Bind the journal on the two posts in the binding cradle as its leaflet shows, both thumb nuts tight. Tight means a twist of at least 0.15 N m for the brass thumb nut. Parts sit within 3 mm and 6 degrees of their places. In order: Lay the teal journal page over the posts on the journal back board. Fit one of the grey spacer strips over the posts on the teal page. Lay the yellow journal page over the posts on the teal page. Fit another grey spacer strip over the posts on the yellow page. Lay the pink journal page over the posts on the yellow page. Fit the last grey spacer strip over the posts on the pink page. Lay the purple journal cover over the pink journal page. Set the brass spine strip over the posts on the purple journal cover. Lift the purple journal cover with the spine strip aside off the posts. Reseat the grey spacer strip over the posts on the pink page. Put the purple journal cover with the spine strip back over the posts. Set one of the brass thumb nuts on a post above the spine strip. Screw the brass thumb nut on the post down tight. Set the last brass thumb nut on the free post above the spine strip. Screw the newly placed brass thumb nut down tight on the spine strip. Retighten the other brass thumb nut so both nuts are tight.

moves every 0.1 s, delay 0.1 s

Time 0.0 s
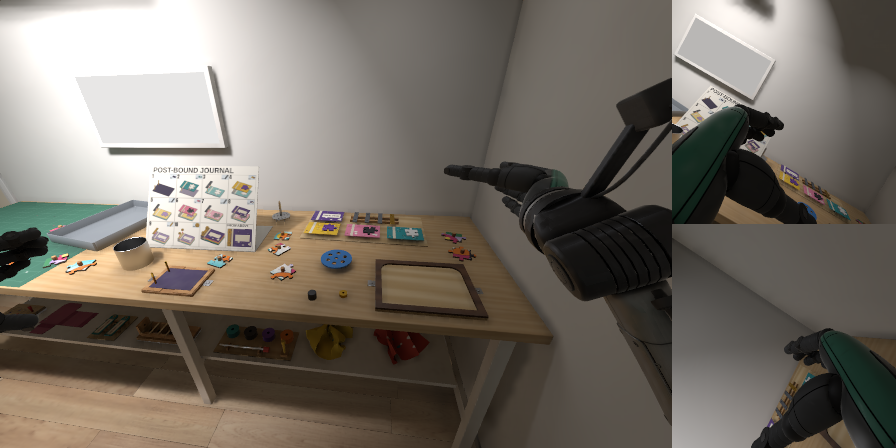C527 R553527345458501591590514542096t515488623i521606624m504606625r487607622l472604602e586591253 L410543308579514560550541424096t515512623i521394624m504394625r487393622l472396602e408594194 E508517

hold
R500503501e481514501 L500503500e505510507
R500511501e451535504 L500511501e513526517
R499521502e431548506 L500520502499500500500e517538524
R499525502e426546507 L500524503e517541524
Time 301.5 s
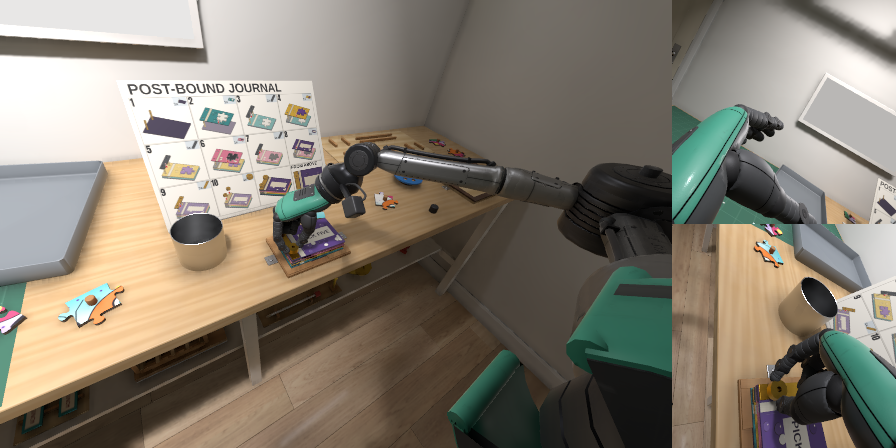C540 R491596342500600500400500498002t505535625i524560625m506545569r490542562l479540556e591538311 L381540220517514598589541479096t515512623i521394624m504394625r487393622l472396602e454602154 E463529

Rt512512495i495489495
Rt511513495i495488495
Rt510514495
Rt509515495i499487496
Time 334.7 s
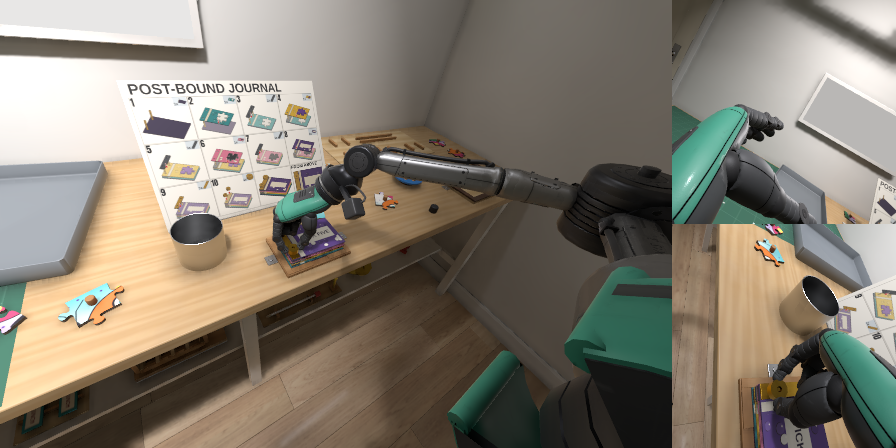C540 R491597342500600500400500498005t509533625i521562625m506545569r490542562l479540556e591538311 L381540220517514598589541479096t515512623i521394624m504394625r487393622l472396602e454602154 E463529

hold
Ri500487496
Rt502499499i499503500
Rt501496499i499506500
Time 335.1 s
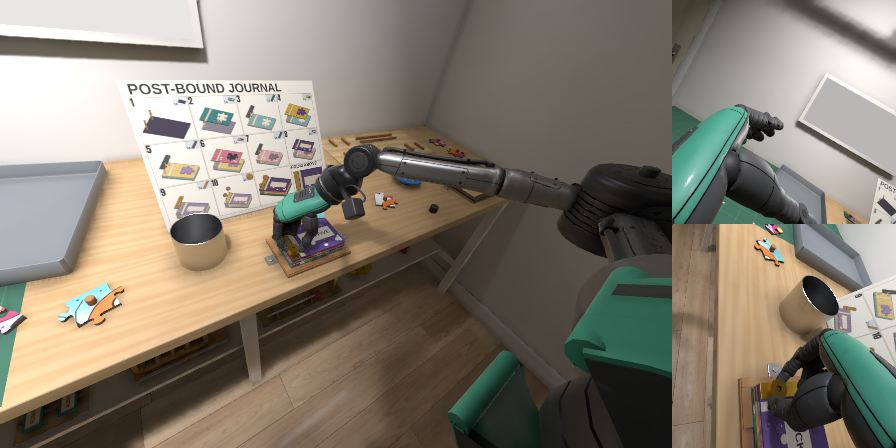C540 R491597342500600500400500498007t515531624i515562625m506545569r490542562l479540556e591538311 L381540220517514598589541479096t515512623i521394624m504394625r487393622l472396602e454602154 E463529

Rt500496500
Rt494498500i504502500
Rt488502500i510498500
Rt485506500i513494500
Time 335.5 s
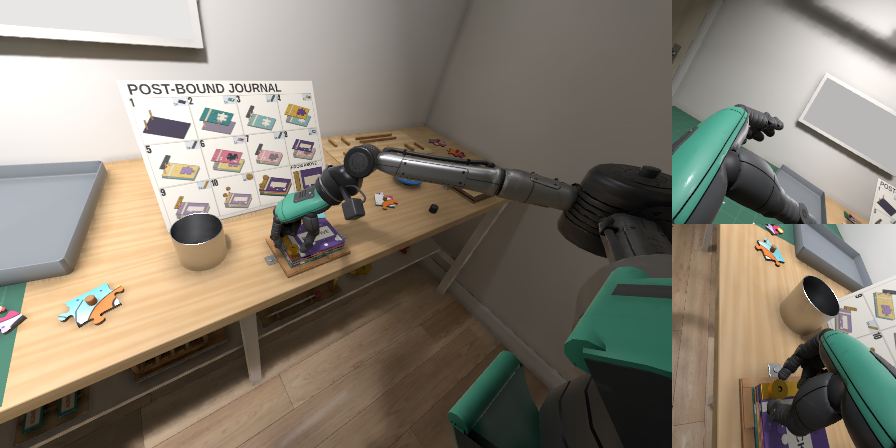C540 R491597342500600500400500498014t512527624i518567625m506545569r490542562l479540556e591538311 L381540220517514598589541479096t515512623i521394624m504394625r487393622l472396602e454602154 E463529

Rt489508500i510493500
Rt498509500i503491499
Rt507512499i496488497
Rt511513498i493487496
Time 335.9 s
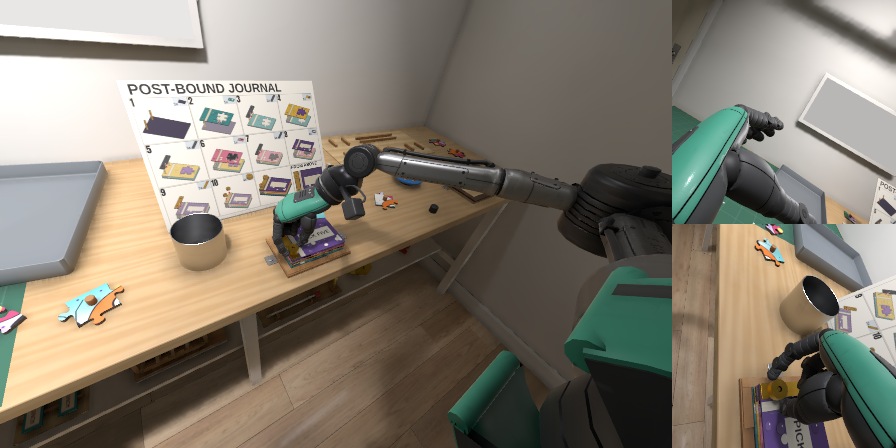C540 R491597342500600500400500498000t501536624i529558625m506545569r490542562l479540556e591538311 L381540220517514598589541479096t515512623i521394624m504394625r487393622l472396602e454602154 E463529

Rt512508499i495491497
Ri495491497
Rt512508498
Rt512509497i495490495
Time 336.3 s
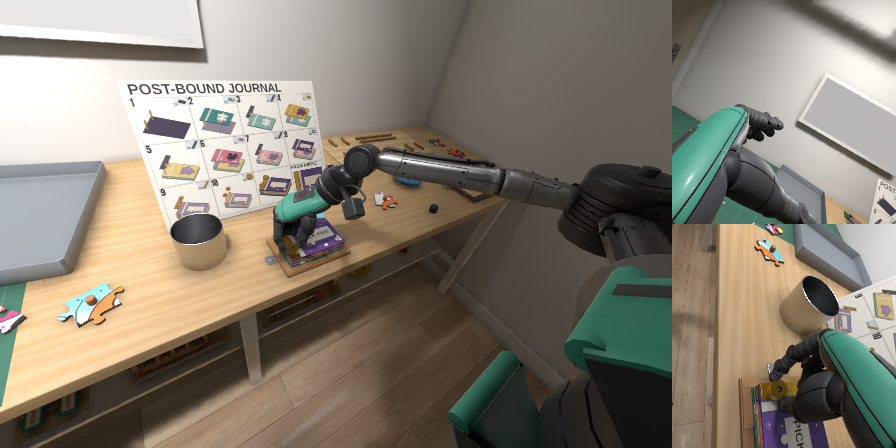C540 R491597342500600500400500498001t504536625i525559625m506545569r490542562l479540556e591538311 L381540220517514598589541479096t515512623i521394624m504394625r487393622l472396602e454602154 E463529

Rt512510496i495490495
Rt512511496i494489495
Rt512513495
Rt511514495i497488495
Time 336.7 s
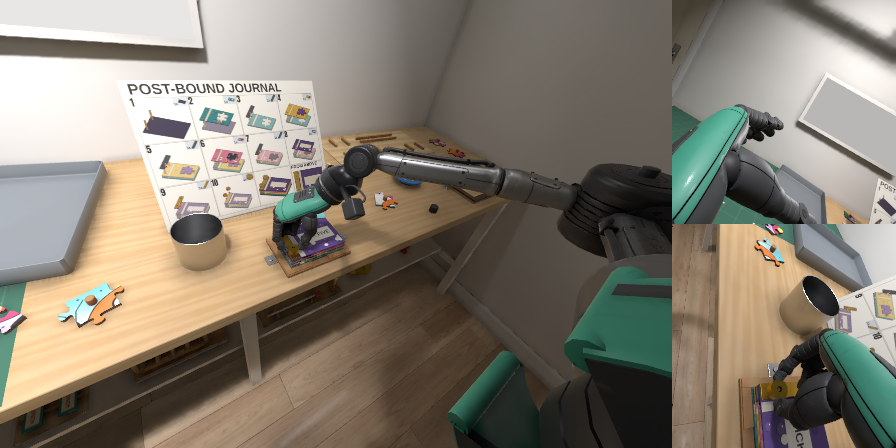C540 R491597342500600500400500498006t509532624i519561625m506545569r490542562l479540556e591538311 L381540220517514598589541479096t515512623i521394624m504394625r487393622l472396602e454602154 E463529

Ri499487496
Rt505500500i498502500
Rt503497500i498505500
Rt502496500i499505500
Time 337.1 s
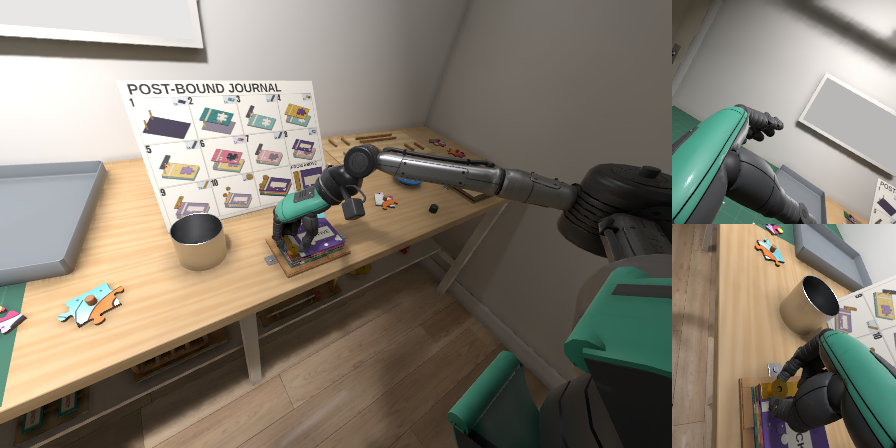C540 R491597342500600500400500498009t514530624i516564625m506545569r490542562l479540556e591538311 L381540220517514598589541479096t515512623i521394624m504394625r487393622l472396602e454602154 E463529

Rt497497500i502503500
Rt490500500i508500500
Rt486505500i513496500
Rt487507500i512493500
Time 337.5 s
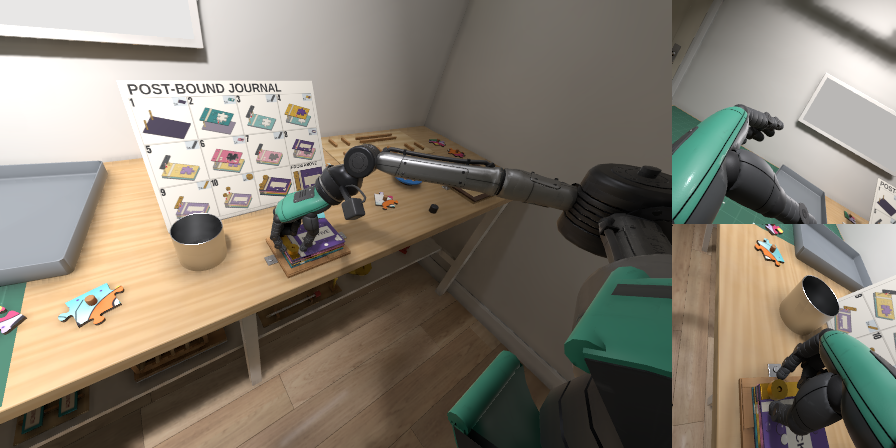C540 R491597342500600500400500498013t509528624i520567625m506545569r490542562l479540556e591538311 L381540220517514598589541479096t515512623i521394624m504394625r487393622l472396602e454602154 E463529

Rt495509499i506492499
Rt504511499i498490498
Rt510513498i494487496
Rt512508499i494490497
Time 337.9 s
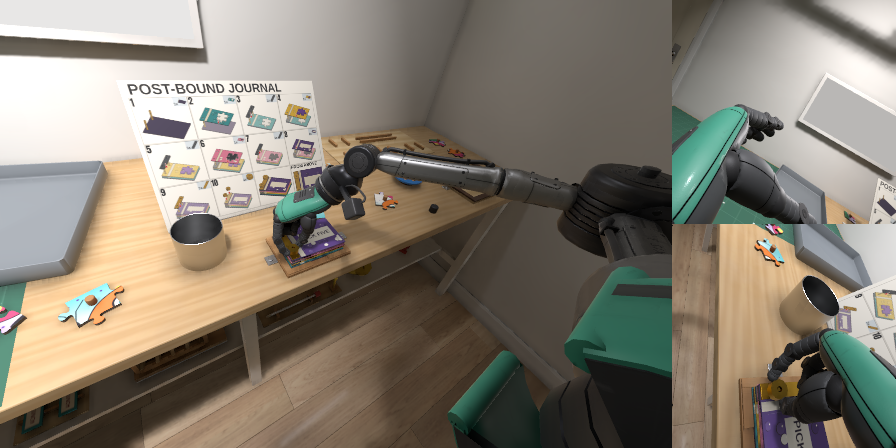C540 R491597342500600500400500498000t502537624i528558624m506545569r490542562l479540556e591538311 L381540220517514598589541479096t515512623i521394624m504394625r487393622l472396602e454602154 E463529

hold
Rt511508498
Rt512509498i495491496
Rt512509497i494490496
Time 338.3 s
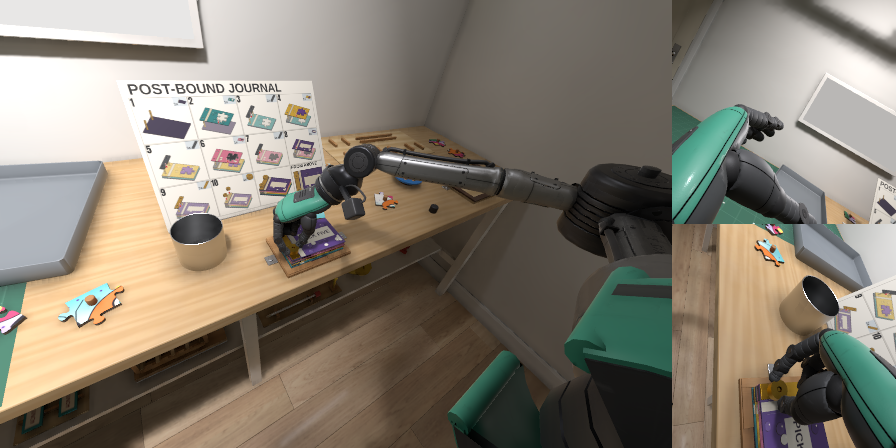C540 R491597342500600500400500498000t504536624i526558625m506545569r490542562l479540556e591538311 L381540220517514598589541479096t515512623i521394624m504394625r487393622l472396602e454602154 E463529

Rt513510496i494490495
Rt513511496i495489496
Rt513513496i496489496
Rt512514496
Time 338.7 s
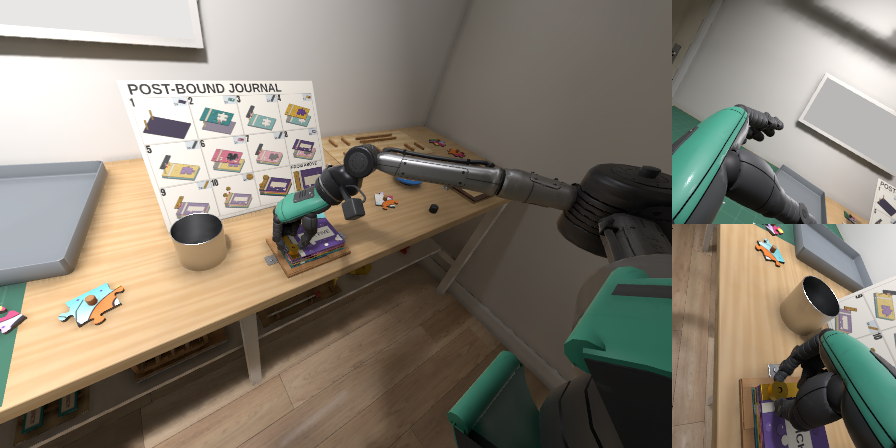C540 R491597342500600500400500498005t508533624i519561625m506545569r490542562l479540556e591538311 L381540220517514598589541479096t515512623i521394624m504394625r487393622l472396602e454602154 E463529

Rt508514496
Rt507509497i500493497
Rt506500499i499501499
Rt506495500i498506500
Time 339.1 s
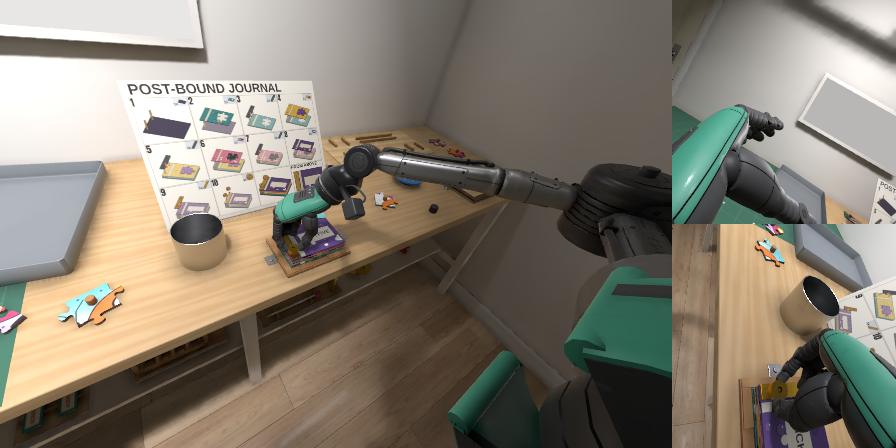C540 R491597342500600500400500498007t510532624i516562625m506545569r490542562l479540556e591538311 L381540220517514598589541479096t515512623i521394624m504394625r487393622l472396602e454602154 E463529

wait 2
Rt500499500i500501500
Rt499500500
Rt500500501
Rt500499500m500500502r500500502l500500501
Rl500498503
Rm500500502r500500502
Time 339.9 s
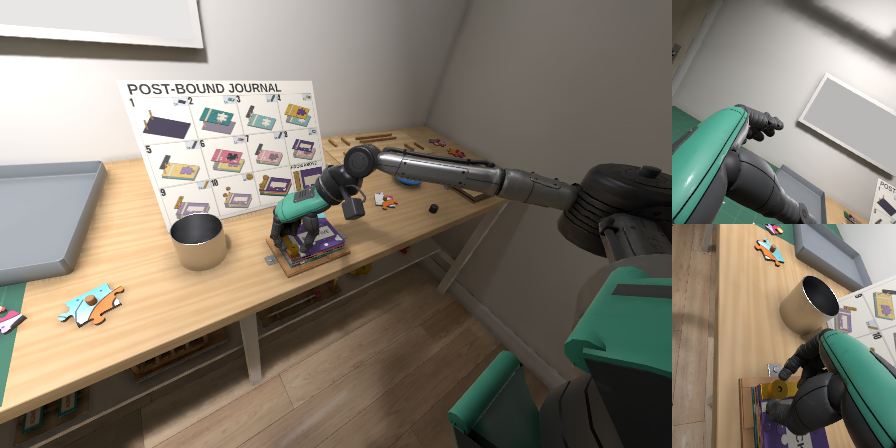C540 R491597342500600500400500498014t515527624i515567625m506545569r490541562l479540556e591538311 L381540220517514598589541479096t515512623i521394624m504394625r487393622l472396602e454602154 E463529

R500497500m500500502r500500502l500499503
R500492500
R500489500r500499501
R500490500m500499501r500499501
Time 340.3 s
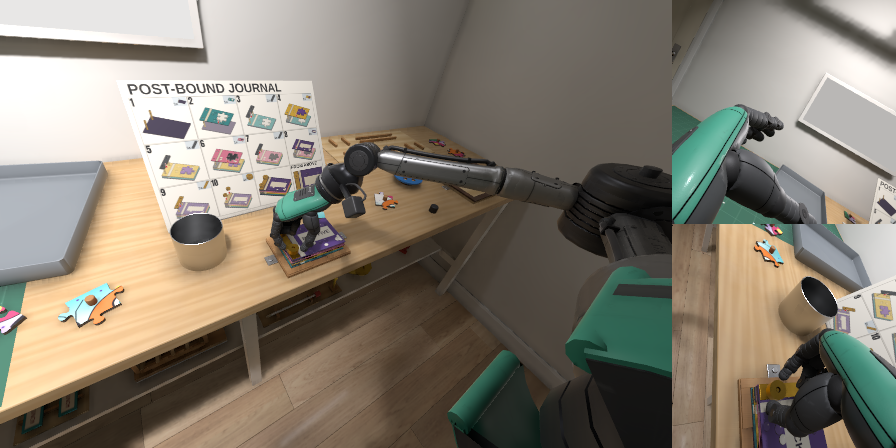C540 R491596342500600500400500498015t515526624i515568625m507545572r490541565l478539559e591538311 L381540220517514598589541479096t515512623i521394624m504394625r487393622l472396602e454602154 E463529

R500494500
R500497500m500499501
Rm500500501
hold
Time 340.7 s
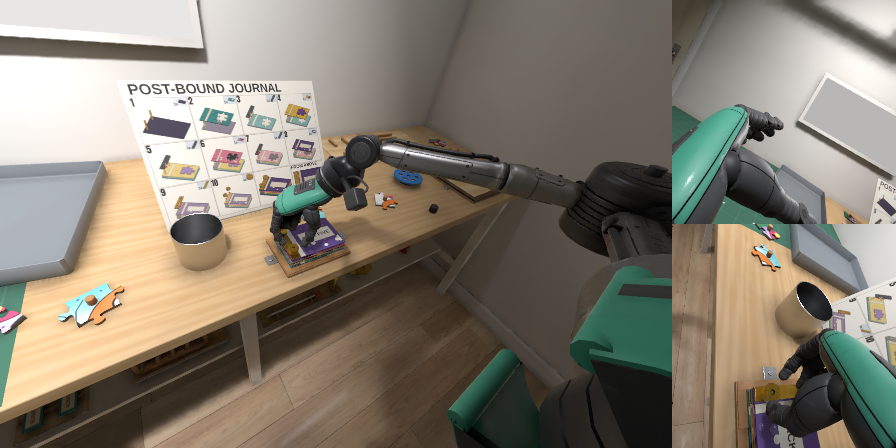C540 R491593342500600500400500498015t515526624i515568625m507544573r490540566l478539560e591537311 L381540220517514598589541479096t515512623i521394624m504394625r487393622l472396602e454602154 E463529

hold
Rt500499501i500502501m499500502
Rt500490502i500512502m499501512
Rt500478502i502520502m498515536
Rt500472500i506530499m498544547
Rt500473498i505521499m500554537
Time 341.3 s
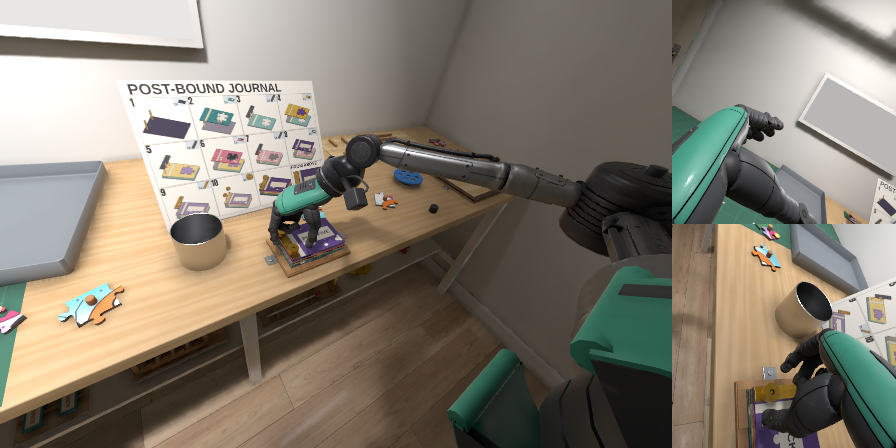C540 R491593342500600500400500498040t515512626i516584627m505549600r490540566l478539560e591537311 L381540220517514598589541479096t515512623i521394624m504394625r487393622l472396602e454602154 E463529

Rt500482497i506516497m502542515
Rt500490497i504508498m502521501
Rt500496499m501512500
hold
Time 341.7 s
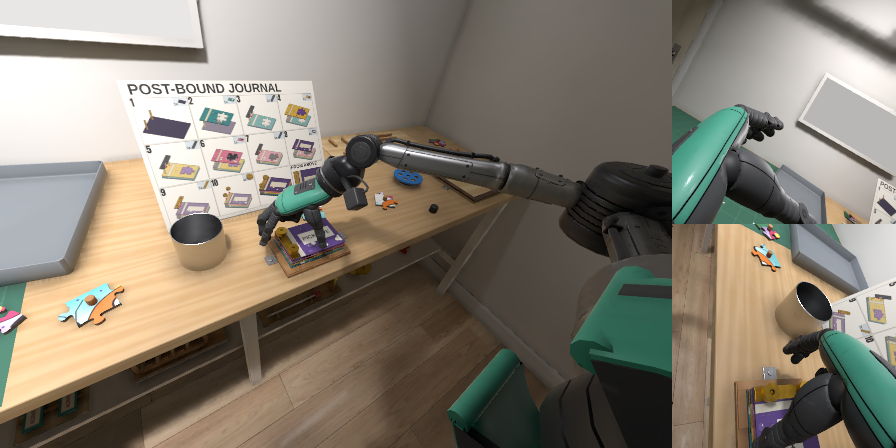C540 R491593342500600500400500498096t515489623i523605624m506600625r490540566l478539560e591537311 L381540220517514598589541479096t515512623i521394624m504394625r487393622l472396602e454602154 E463529

Rt500499500m500504500
Rt500503501i500499501
R500500500500498501500t500510501i500494501m500494499
R501499500500495501500t500511501i500489501m500489500
R501499500500492502500t500511500i500486500m500487500
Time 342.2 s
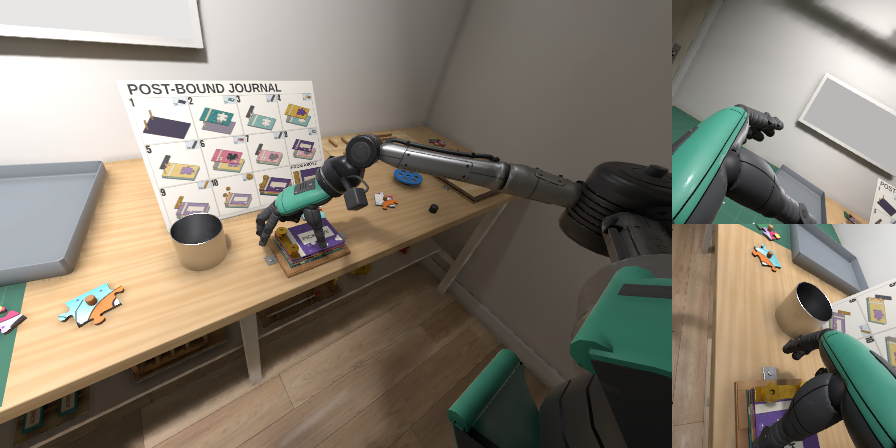C540 R491593342499600500400499497096t515492624i524604625m506605625r490540566l478539560e591537311 L381540220517514598589541479096t515512623i521394624m504394625r487393622l472396602e454602154 E463529

R501500499500489502500t500511500i500488500m500487500
R501500499499488502500t500513500i500488500m500488500
R500500500499490502500t500514500i500487500m500488500
R500500500500493501500t500513500i500488500m500488500
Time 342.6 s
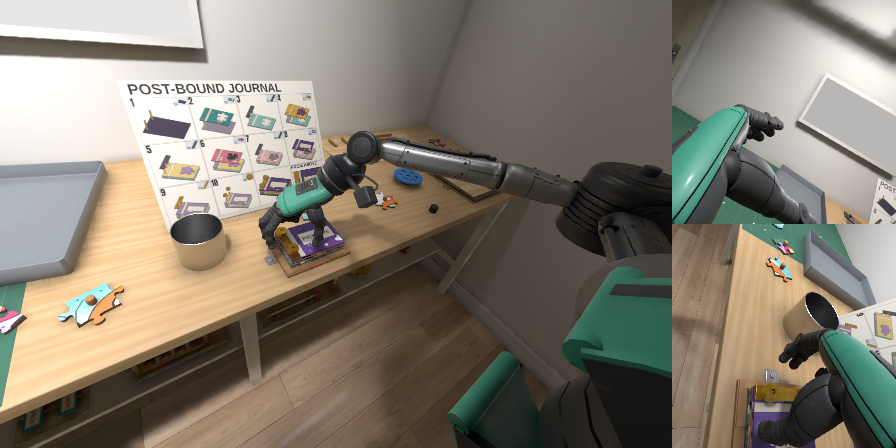C540 R491593342497600500402497483066t515507624i523587625m506588625r490540566l478539560e590538311 L381540220517514598589541479096t515512623i521394624m504394625r487393622l472396602e454602154 E463529

R500500500500495501500t500511500i500488500m500488500
R501500500t500508500i500495500m500490500
R501501500t500502500i500495500m500495500
R500502500t500502500m500497500
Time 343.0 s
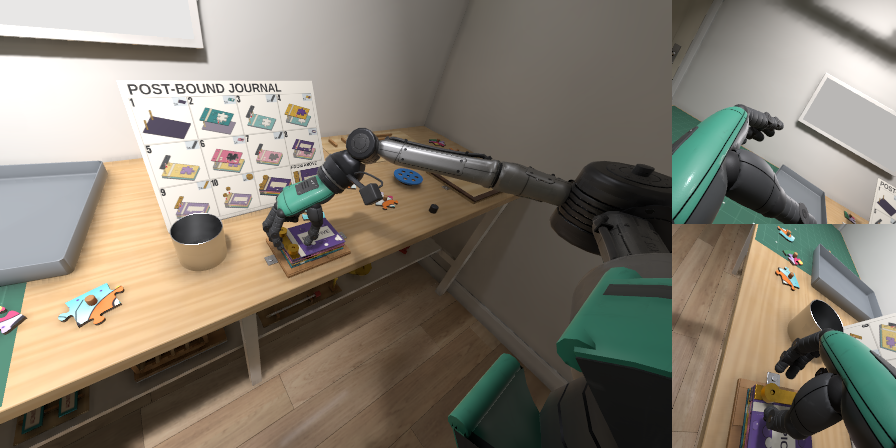C540 R491593342495600499403495475037t515521624i523573625m506573625r490540566l478539560e589538312 L381540220517514598589541479096t515512623i521394624m504394625r487393622l472396602e454602154 E463529

R500503500t500502500i500497500l501500499
R500503500t500502500i500499500l501500500
R500503500t500504500i500498500m500498500
R500502500t500501500i500501500m501500500
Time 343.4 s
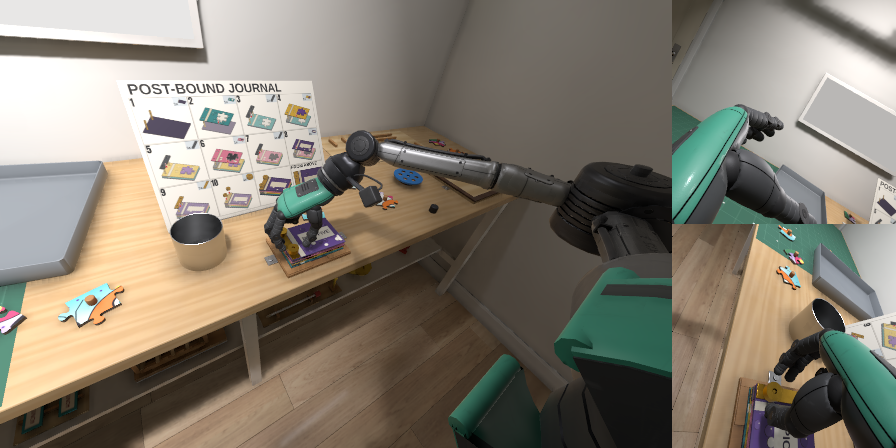C540 R491594342495600499403495475032t515523624i523570625m506570625r490540566l479539559e589538312 L381540220517514598589541479096t515512623i521394624m504394625r487393622l472396602e454602154 E463529

R500502499t500499500i500501500
R500503499i500501500m500501500
R500503500t500499500
R500503500
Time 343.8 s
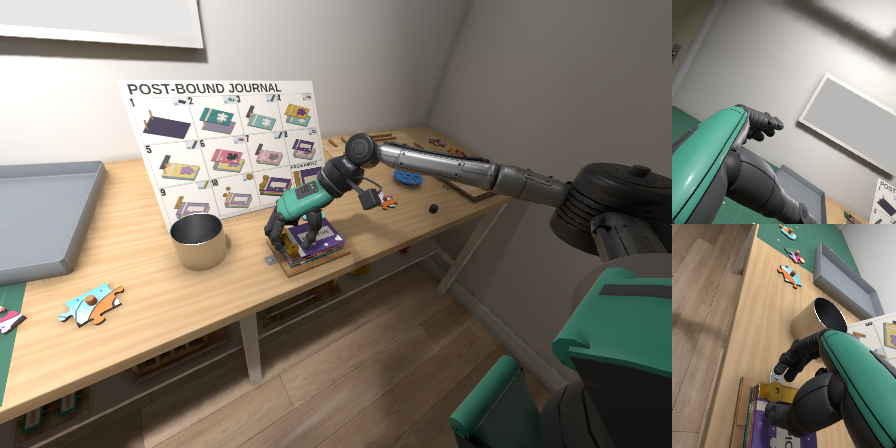C540 R491595342495600499403495475032t515523625i523571625m507570625r490540566l479539560e589539312 L381540220517514598589541479096t515512623i521394624m504394625r487393622l472396602e454602154 E463529

R500502500
R500502500
R500502500
R501502500
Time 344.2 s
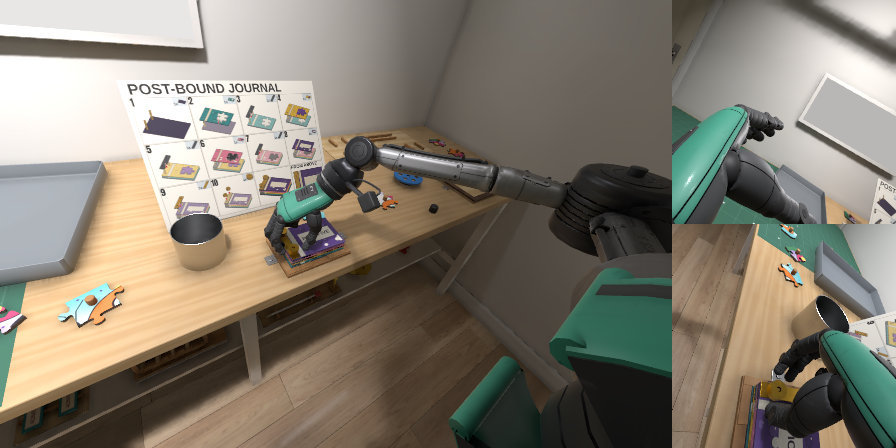C540 R491597342495600499403495475032t515523625i523571625m506571625r490540566l479539560e589539312 L381540220517514598589541479096t515512623i521394624m504394625r487393622l472396602e454602154 E463529

hold
hold
R500499500500499500500t500501500
R499499499500497500500t500507500i500494500m500494500
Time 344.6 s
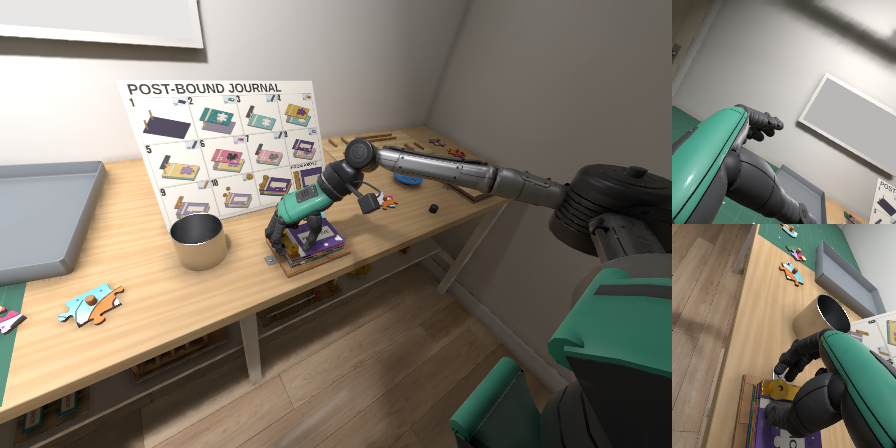C540 R491597342495600499403495475032t515523625i523571625m506571625r490540566l479539560e589539312 L381540220517514598589541479096t515512623i521394624m504394625r487393622l472396602e454602154 E463529

R499499499500496500500t500512500i500489500m500489500
R499499500500497500500t500506500i500493500m500494500
Rt501507498i500497499m500497499r500500499l500501499
R500500500t501516495i499495498m500495497r500500497l500500498
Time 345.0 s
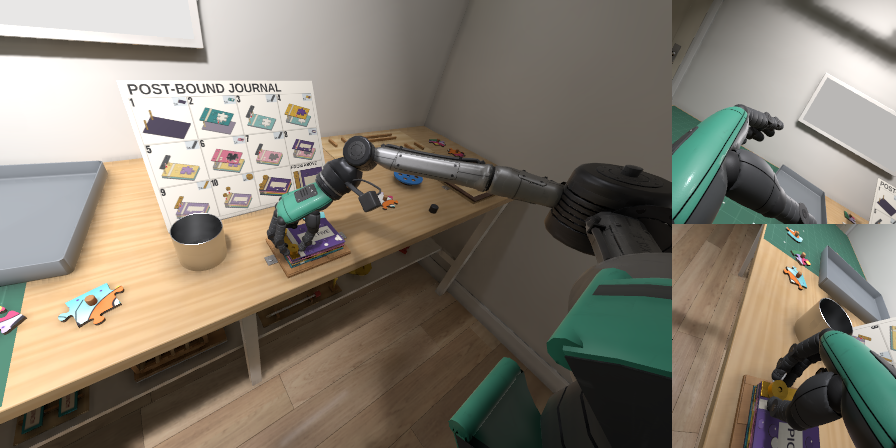C540 R491597342495600499404495471018t515530625i524562626m506563626r490540566l479539560e588539313 L381540220517514598589541479096t515512623i521394624m504394625r487393622l472396602e454602154 E463529

Rt502524490i498491496m499490495l501500497
Ri498490496r500500497l501500497
Rt502523491i498489496m499488495r500500497
Rt502521492r500500497l500500497
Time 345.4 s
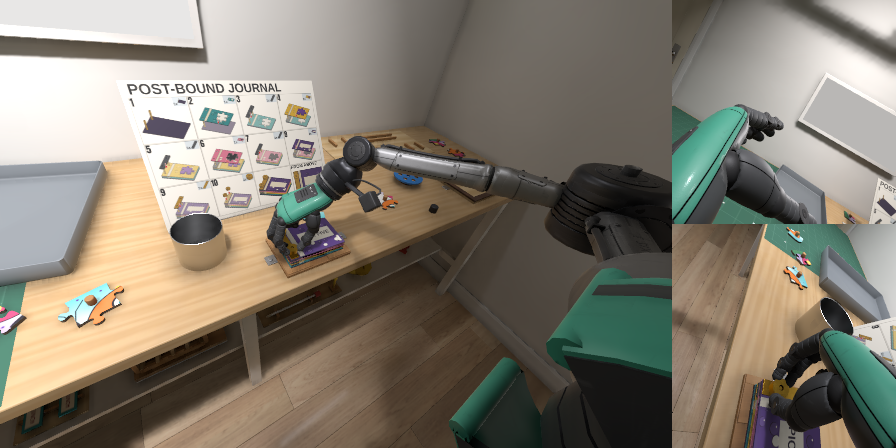C540 R491597342496600499404495471013t515534623i523562624m505563624r490540563l479539556e588539313 L381540220517514598589541479096t515512623i521394624m504394625r487393622l472396602e454602154 E463529

Rr500500497
Rt502522492r500500497l500500498
Rm501490496r500501497l500501498
R500499500500501500500
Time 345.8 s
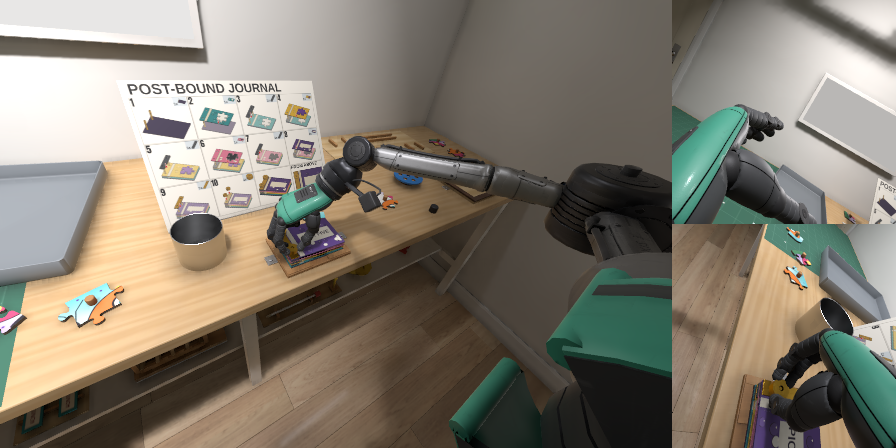C540 R491597342496600499404495471013t515534624i523562624m505562624r490540559l479539554e588539313 L381540220517514598589541479096t515512623i521394624m504394625r487393622l472396602e454602154 E463529

R500499500500506500500
R500499499500511500500i499489497r499501499l500501499
R500499499500513500500
R500499499500513500500
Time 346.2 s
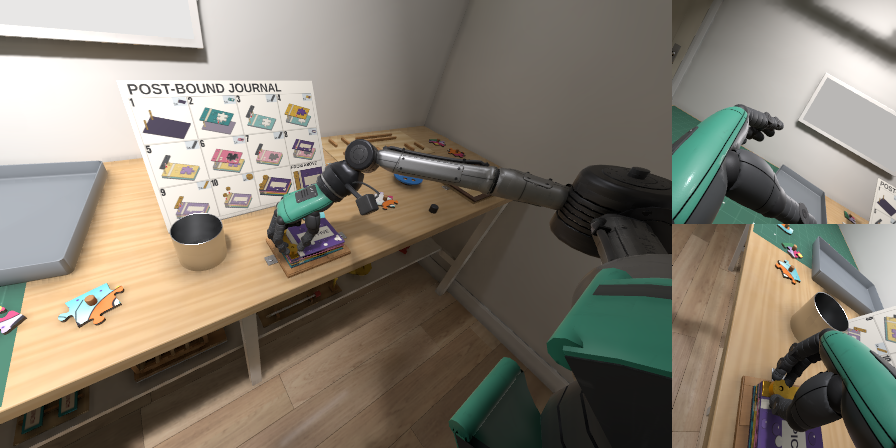C540 R491597342495600499402495481013t514533624i524561625m507562625r490541557l478541552e590539312 L381540220517514598589541479096t515512623i521394624m504394625r487393622l472396602e454602154 E463529

R500499499500514500500m499489495r500501499l500501499
R500499500500514500500
R500499500501514500500t506523491i498491497m499488495r500501499
R500499500501514500500
